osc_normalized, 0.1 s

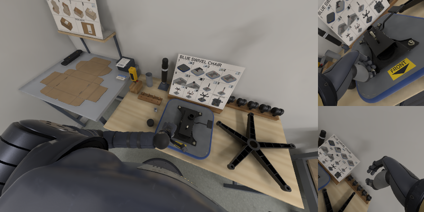R 510 -385 533, 32 11 -94, 88 32 34, 17, tips 15 31 124, 23 62 125, 6 63 125, -10 40 66, -21 39 60. L 350 33 71, 4 -1 -100, -99 10 -5, 4, tips 15 -36 124, 24 -54 125, 7 -57 125, -10 -40 62, -21 -39 56. Base. Head 21 57. Camera 116 25 728, 51 20 -84, 36 -93 0

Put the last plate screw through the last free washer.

[0.000, 0.000, 0.000, 0.000, 0.000, 0.000, 0.65, 0.000, 0.000, 0.000, 0.000, 0.000, 0.000, 0.000, 0.000, 0.000, 0.000, 0.000, 0.000, 0.000, 0.000, 0.000, 0.000, 0.000, 0.000, 0.000, 0.000, 0.000, 0.87, 0.000, 0.000, 0.000, 0.002, -0.021, 0.003, 0.000, -0.015, -0.003, 0.000, 0.000, 0.000, 0.000, 0.000, 0.000, 0.000, 0.000, 0.000, 0.000, 0.000]
